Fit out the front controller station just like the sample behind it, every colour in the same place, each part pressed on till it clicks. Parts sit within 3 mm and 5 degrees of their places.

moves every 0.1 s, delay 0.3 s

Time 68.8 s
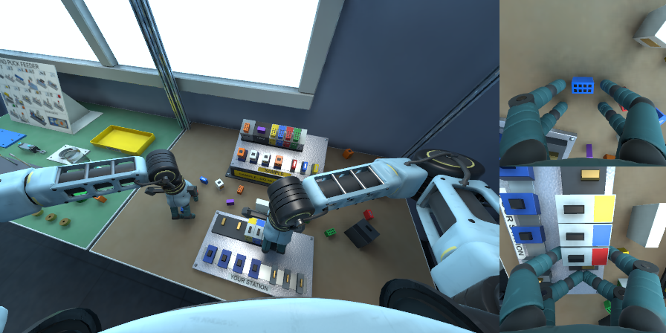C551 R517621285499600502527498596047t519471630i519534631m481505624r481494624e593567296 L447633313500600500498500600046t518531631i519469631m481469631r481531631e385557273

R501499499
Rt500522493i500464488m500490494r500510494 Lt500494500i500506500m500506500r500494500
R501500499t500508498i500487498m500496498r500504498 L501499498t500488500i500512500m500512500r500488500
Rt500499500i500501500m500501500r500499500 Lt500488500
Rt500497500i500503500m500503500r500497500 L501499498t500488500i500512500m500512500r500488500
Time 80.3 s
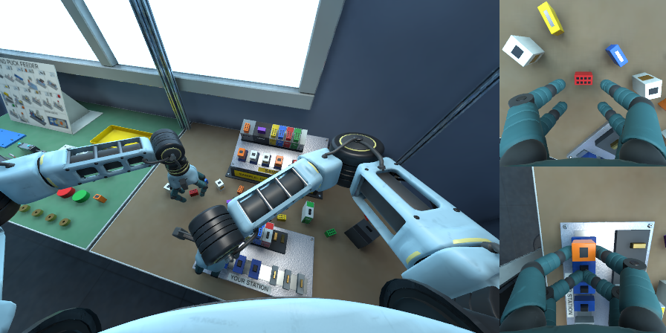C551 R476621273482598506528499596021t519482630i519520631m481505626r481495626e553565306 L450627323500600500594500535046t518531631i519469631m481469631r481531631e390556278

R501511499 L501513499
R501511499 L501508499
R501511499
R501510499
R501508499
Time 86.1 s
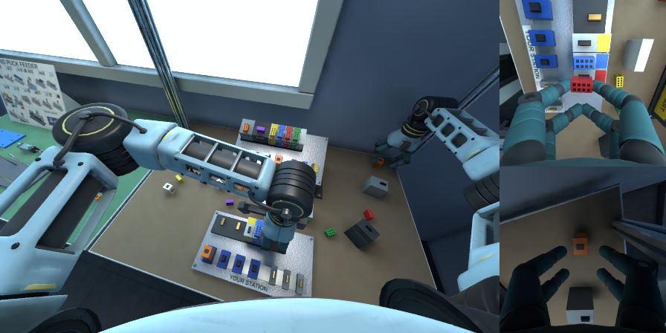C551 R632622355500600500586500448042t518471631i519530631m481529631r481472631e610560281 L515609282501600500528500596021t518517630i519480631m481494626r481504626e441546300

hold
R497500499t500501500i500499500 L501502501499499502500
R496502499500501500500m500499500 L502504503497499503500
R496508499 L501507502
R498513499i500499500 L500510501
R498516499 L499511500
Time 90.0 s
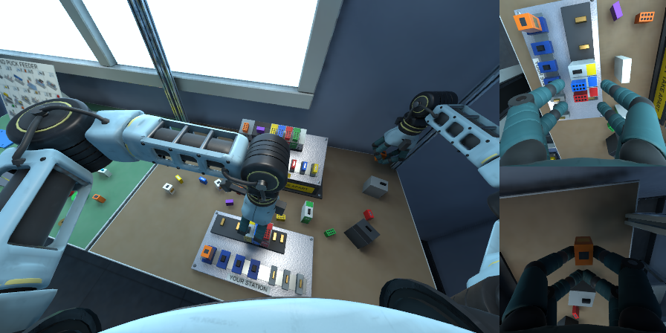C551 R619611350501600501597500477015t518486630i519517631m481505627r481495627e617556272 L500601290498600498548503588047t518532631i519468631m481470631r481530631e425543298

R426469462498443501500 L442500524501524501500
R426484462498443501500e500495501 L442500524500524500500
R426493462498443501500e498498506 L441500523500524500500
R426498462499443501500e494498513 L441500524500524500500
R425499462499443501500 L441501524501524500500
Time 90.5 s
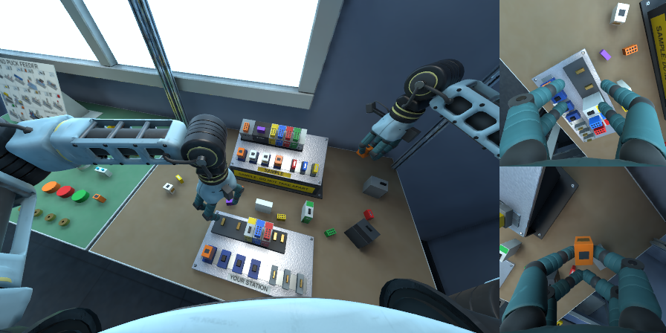C551 R588593334501600501582499557015t518486630i519517631m481505627r481495627e620552266 L476601301498600499576502565047t518532631i519468631m481469631r481531631e401545289

R426499462498443501500 L442500524501524500500
R426499462498443501500 L442500524501524500500
R426499462498442501500 L442500524500524500500
R426500462499442501500 L442500524500523500500
R426500462499443501500 L442501524500523500500
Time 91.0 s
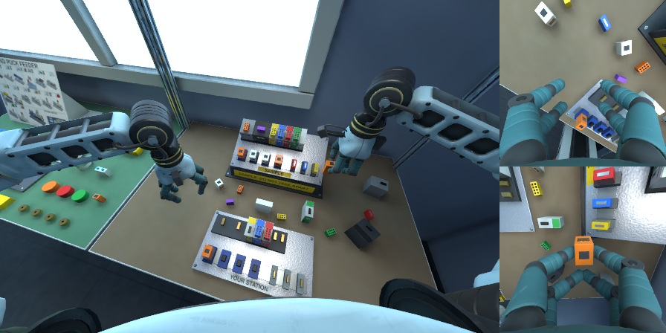C551 R556592319501600501512499599015t518486630i519517631m481505627r481495627e616552275 L451601312499600500594501534047t518532631i519468631m481469631r481531631e386547274

R426500462499443501500e448502548 L442504524501524500500
R426499461499443501500e442499546 L443510524501524501500
R426500462499443501500e435489542 L444517523501523501500
R429507463499445501500e433489535 L449520521501521501500
R435514466499449501500 L456519518501518501500
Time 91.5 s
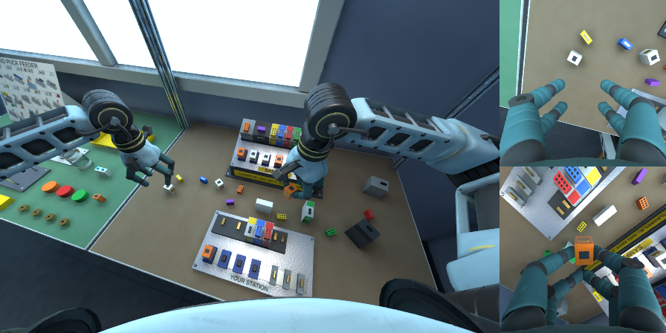C551 R524592303501600500433500574015t518486630i519517631m481505627r481495627e598553295 L427602324501600500600499499047t518532631i519468631m481469631r481531631e379549264

R451514473499461501500 L470513512501513501500
R469509481500474502500 L483506507501508501500
R485504490500487502500 L494502502
hold
L501499499500500500500
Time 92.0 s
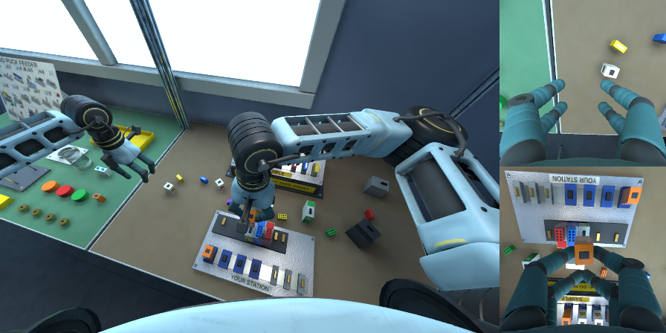C551 R499596291501600500401501516015t518486630i519517631m481505627r481495627e573551306 L410609331500600500597500474047t518531631i519468631m481469631r481531631e379551261

hold
hold
hold
hold
R502500499 L502499499
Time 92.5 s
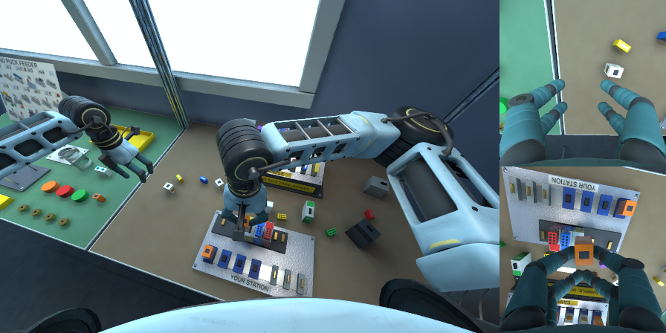C551 R497596290500600500401500511015t518486630i519517631m481505627r481495627e571552306 L409609331500600500596500473047t518531631i519468631m481469631r481531631e378551261

R503500500 L503499499
R503500500 L503499499
Rt500525487i500461475
hold
R501500499
hold
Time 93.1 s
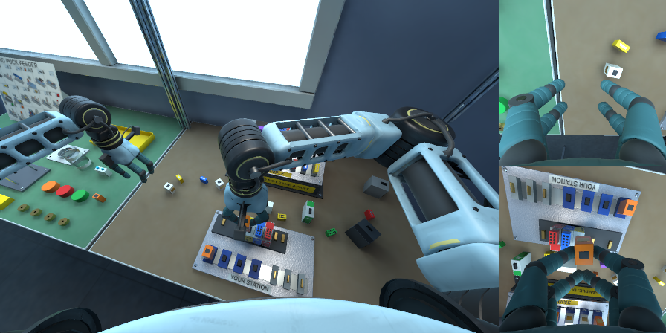C551 R498596290500600500401500511015t518486630i519517631m481505627r481495627e572552306 L409609331500600500596500473047t518531631i519468631m481469631r481531631e378551261

B498501498
B489503486
B475508468
L502497496 B463512453
B459514448
B463512454
B475508469
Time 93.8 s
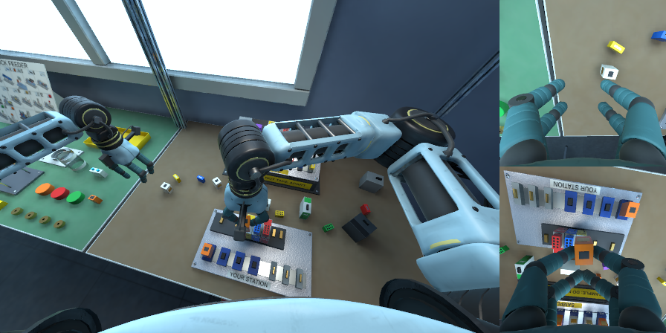C551 R498597289500600499401500511015t518486630i519517631m481505627r481495627e573551300 L409609330500600499596500473047t518531631i519468631m481469631r481531631e378550259

hold
hold
hold
hold
hold
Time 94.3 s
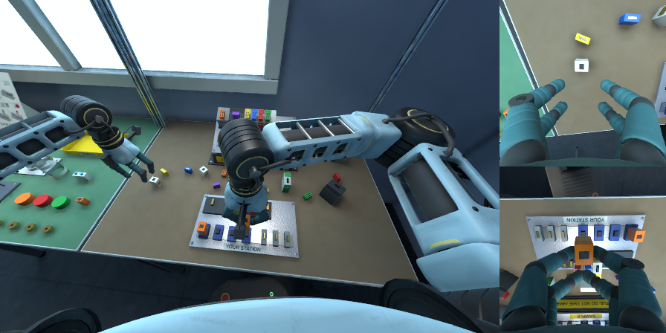C551 R498596291500600500401500511015t518486630i519517631m481505627r481495627e572552308 L410609332500600500596500473047t518531631i519468631m481469631r481531631e379551263

hold
hold
hold
hold
hold
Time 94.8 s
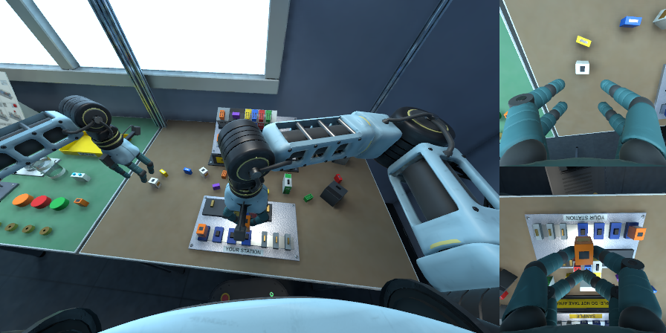C551 R498596290500600500401500511015t518486630i519517631m481505627r481495627e572552307 L410609331500600500596500473047t518531631i519468631m481469631r481531631e378551262

hold
R502504500 L501503500
R503510503 L501509501
R503525503500500501500 L501523501
R503537501 L501535500
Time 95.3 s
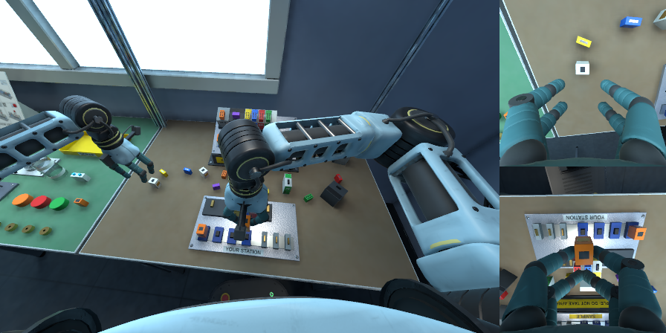C551 R498597290500600500401500511015t518486630i519517631m481505627r481495627e572552306 L410609331500600500596500473047t518531631i519468631m481469631r481531631e378551262

R502546499500500502500 L501544499
R502547499 L500544499
R501537499500500502500 L500534499
R501524499 L501522499
R501511498
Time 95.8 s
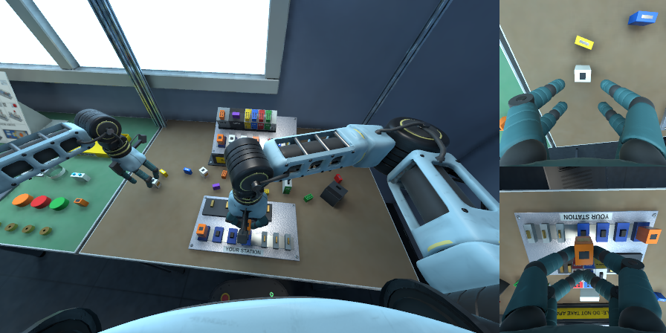C551 R499610291499600500401499511015t518486630i519517631m481505627r481495627e575559305 L410622332500600499596500473047t518531631i519468631m481469631r481531631e379555263

hold
hold
hold
R501502499499501501500
R500504499
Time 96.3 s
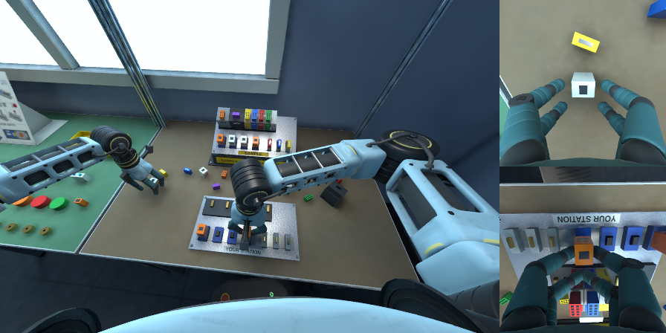C551 R499619291498600500401498511015t518486630i519517631m481505627r481495627e575563304 L410630332500600500596500473047t518531631i519468631m481469631r481531631e380557264

R501507499
R501509499
R501511499 L501500499
R501511499
R501511499t500524488i500460474
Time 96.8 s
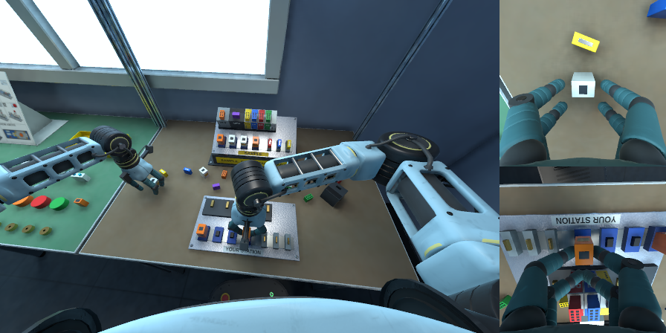C551 R498621291497600499401497512015t518486630i519517631m481505627r481495627e576564304 L410630332500600500596500473047t518531631i519468631m481469631r481531631e380557263

R501511500
hold
Rt500525487i500461476
R501502499
R501498499
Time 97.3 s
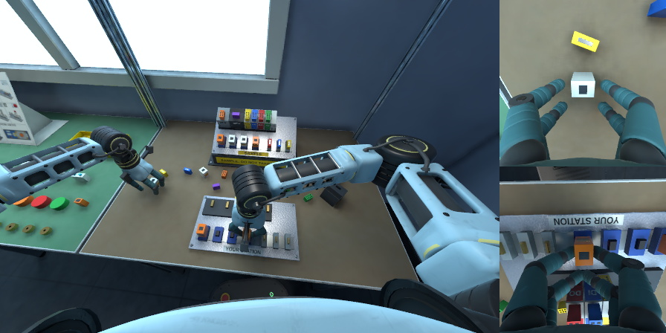C551 R498624292496600498401497512015t518486630i519517631m481505627r481495627e576565304 L410630332500600500596500473047t518531631i519468631m481469631r481531631e380557264

R501497499
hold
hold
hold
hold
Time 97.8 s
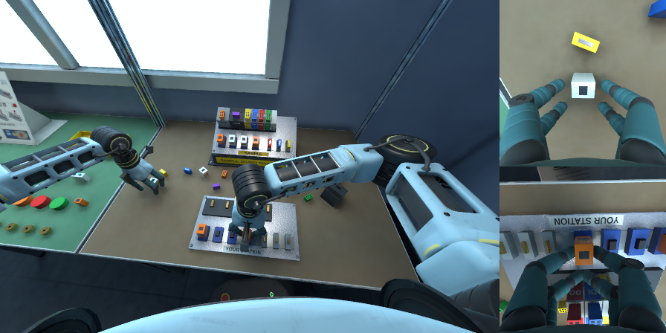C551 R498623291497600498401497512015t518486630i519517631m481505627r481495627e576565304 L410630332500600500596500473047t518531631i519468631m481469631r481531631e380557264

R501499499t500520491i500469484m500480488r500520488 L501498499t501493500i500506500m500506500r500494500
Rt500507497i500489496m500493496r500507496 Lt501487500i500512500m500512500r500488500
Rt500499500i500501500m500501500r500499500 Lt500487500i500512500m500512500r500488500
Rt500497500i500503500m500503500r500497500 Lt500487500i500513500m500512500r500488500
R501497499t500495500i500505500m500505500r500495500 L500499499t500494500i500512500m500511500r500489500
R501492499t500483500i500516499m500520502r500480502 L500498499t500494498i500509497m500507498r500493498
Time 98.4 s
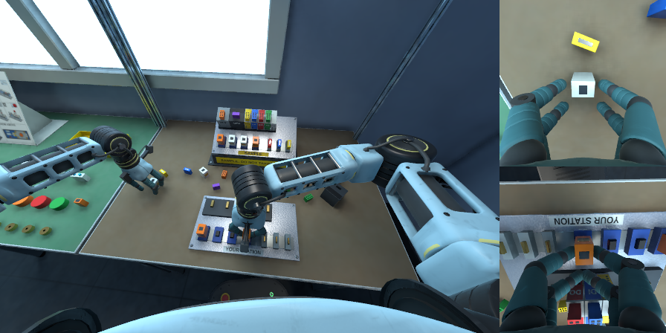C551 R498623291497600499401497512016t518486630i519518631m481505627r481495627e576565304 L410630332500600500596500473037t519526632i519472631m481473631r481527631e380557263

R501481500t500471500i500527499m500533504r500467504 L501494499t500484492i500524489m500518491r500481491
R501469501t500477500i500521499m500531503r500469503 L503486498500499500500t500475487i500536479m500528482r500472482
R504457503500504500500m500522501r500478501 L512468492500493500500t500474486i500538477m500527482r500472482
R509452506500509500500i500504500r500489500 L525452485500484500500t500473487i500541476m500523485r500477485
R519456516500519499500m500505500 L544441473500471500500i500541475
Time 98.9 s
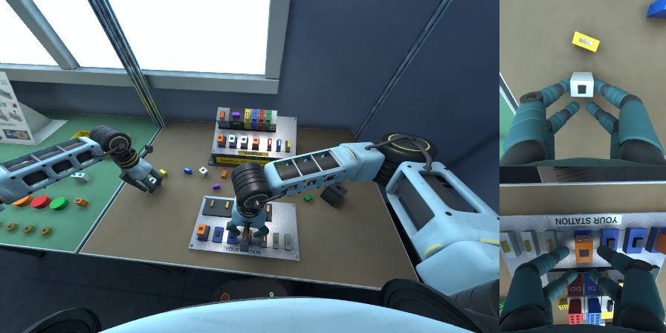C551 R498619291497600499401497512057t518463631i519536632m481527631r481472631e576562304 L410628332500600500596500473022t519518631i519479632m481493627r481507627e379556263

R528464526500529499500 L559441464500460500500e500484502
R536477535500539499500 L569456457499453500500e504487509
R540488539500544499500m500501500r500499500 L572473456499450500500
R542496541500546498500 L573488455499449500500
R542499542500546498500e520499488 L573495455499449499500e519496533
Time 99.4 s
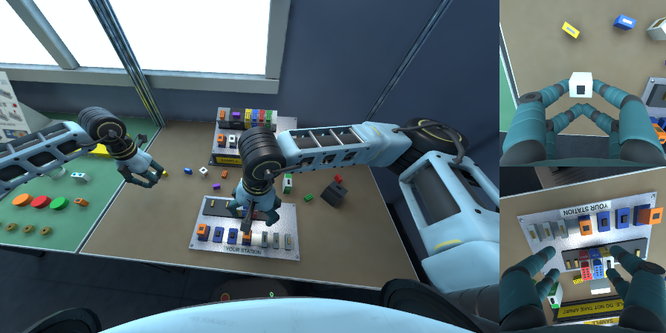C551 R505601298497600500407497536072t518456631i519544631m481543631r481457631e585554302 L425608323500600501600500510021t519517630i519479632m481495626r481505626e379551262

R542503542500546498500e526502484 L574498454499449499500
R542509541500546499500e525503483 L573501453499449499500
R543519540500545499500 L572507454499450499500e542500548
R541529539500544499500 L568517457499453499500
R535535533500537499500 L553531466499463499500
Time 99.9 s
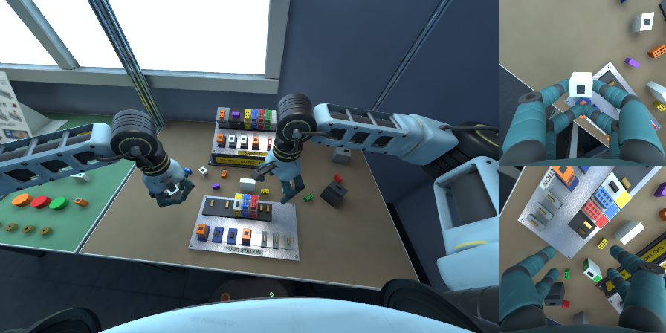C551 R523599316499600500452499588072t518456631i519544631m481544631r481456631e598553295 L456602303499600501565499576021t519517630i519479632m481495626r481505626e387547276

R526534526501529499500 L536539476499475499500
R516526515501518499500 L518535486500487498500
R506517507501509499500 L507525493500494498500
R501507501 L502513497
hold
